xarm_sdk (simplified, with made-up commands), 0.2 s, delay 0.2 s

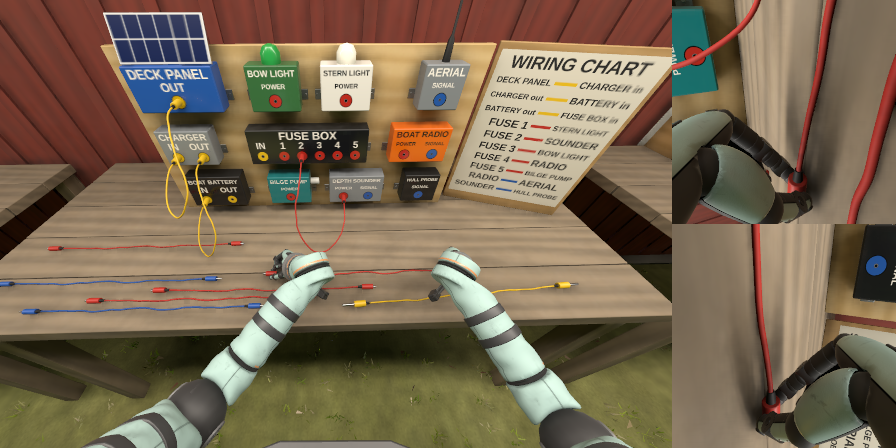R 545 -350 12, 6 -70 -71, 100 9 0, 3, tips 13 29 105, 13 51 106, 6 37 62. L 532 167 12, -4 71 -71, -100 -5 0, 3, tips 13 -27 104, 13 -48 105, 6 -37 61. Base. Head 0 36. Camera 152 -1 561, 72 0 -70, 0 -100 0
right.set_servo_cartesian([545.0, -350.0, 12.1, 179.8, 44.9, 94.9])
right.set_gripper_position(27)
right.move_thumb(12.6, 28.8, 105.1)
right.move_index(13.1, 51.4, 106.3)
right.move_middle(5.7, 36.5, 61.9)
left.set_servo_cartesian([531.7, 166.6, 12.4, -179.7, 45.1, -86.7])
left.set_gripper_position(31)
left.move_thumb(12.5, -27.1, 104.3)
left.move_index(13.3, -48.4, 105.2)
left.move_middle(5.6, -36.8, 61.0)
base.move(0.0, 0.0, 0.0)
head.move(-0.1, 36.1)

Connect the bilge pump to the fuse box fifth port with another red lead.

right.set_servo_cartesian([542.6, -340.7, 44.1, 180.0, 44.8, 101.6])
right.set_gripper_position(0)
right.move_thumb(13.6, 38.2, 101.8)
right.move_index(14.1, 42.8, 102.8)
right.move_middle(5.7, 36.6, 57.3)
left.set_servo_cartesian([529.9, 157.8, 44.0, -179.9, 44.7, -93.5])
left.set_gripper_position(0)
left.move_thumb(13.6, -36.4, 101.2)
left.move_index(14.3, -40.1, 102.1)
left.move_middle(5.6, -36.9, 56.7)
base.move(-0.1, 0.0, 0.0)
head.move(-0.3, 36.0)
